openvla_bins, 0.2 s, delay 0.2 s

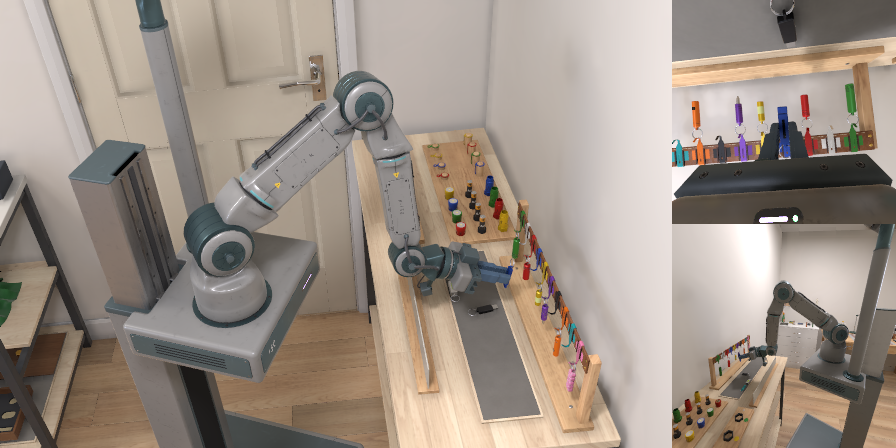R 361 110 1572, 95 19 24, -7 -63 78, 13. Base. Camera 1218, -7 -78 -62

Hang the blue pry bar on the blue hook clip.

139 133 132 128 128 128 0 128 128 128
